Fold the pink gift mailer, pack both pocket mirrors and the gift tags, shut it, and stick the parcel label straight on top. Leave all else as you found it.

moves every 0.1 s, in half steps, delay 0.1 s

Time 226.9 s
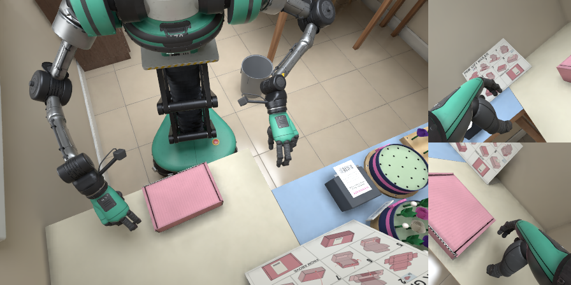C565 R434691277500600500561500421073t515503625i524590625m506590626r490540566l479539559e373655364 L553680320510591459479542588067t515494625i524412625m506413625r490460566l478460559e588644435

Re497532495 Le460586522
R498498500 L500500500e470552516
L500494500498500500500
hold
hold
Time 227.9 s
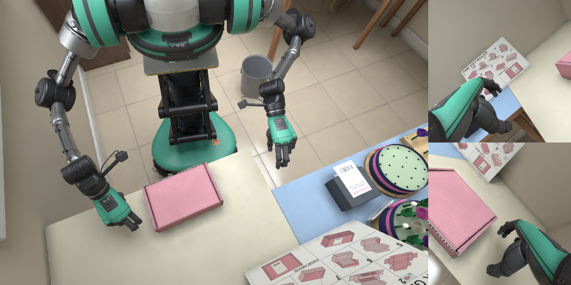C565 R434693277500600500561500421073t515503625i524590625m506590626r490540566l479539559e373659364 L553682320510591459479542588068t515501625i520403626m504435614r490460566l478460559e582656438

Lt500511498i495492498m502521465
Li497497499m501506481
Lm500502493
Lm500500495
L506500501t500498501i500502501
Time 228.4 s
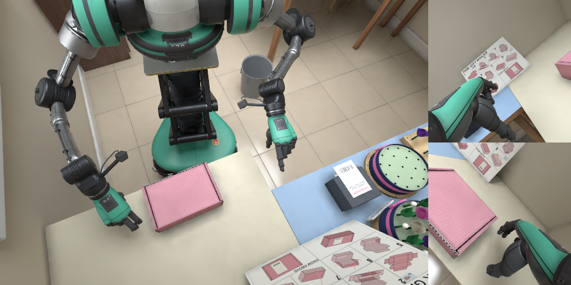C565 R434693277500600500561500421073t515503625i524590625m506590626r490540566l479539559e373659364 L553682320510591459479542588072t515512623i515395624m506457576r490460566l478460559e582656438

L541498511492496498500t500492501i500508501
L581496524485494495500t500488501i500511501
L606494532481492494500t500487501i500511500
L611494533481490494500i500507499
L611496533481490494500i500509500
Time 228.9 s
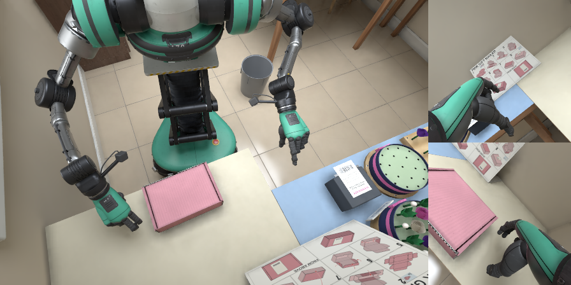C565 R434693277500600500562500421073t515503625i524590625m506590626r490540566l479539559e373659364 L573681326515585449477553581049t515496626i515409625m506456575r490460566l478460559e578652454

L612496531479490493500t500497498i500512500
L612496531479490493500t500492499i500511500
L610500529475488492500t500490500i500511500
L605518517462490487500t500489500
L593544505447492480500t500489500i500505500
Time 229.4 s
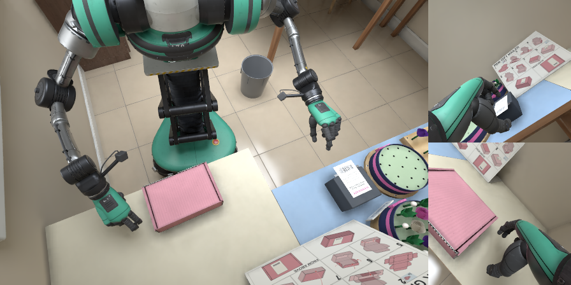C565 R434693277500600500562500421073t515503625i524590625m506590626r490540566l479539559e373659364 L599680333524573436474569568033t515488624i515425626m506456575r490460566l478460559e563660463

L561570485440496476500t500491500i500504500
L526586467438498476500t501495499i501510498m500500499r500500499
L503566468453500483500t501500500i499502500m500501500r499500500e425568379
L496530483475500492500t500498500i500503500r499500500e476524443
Lt500486497i501512497m500500498r500500498l501500499
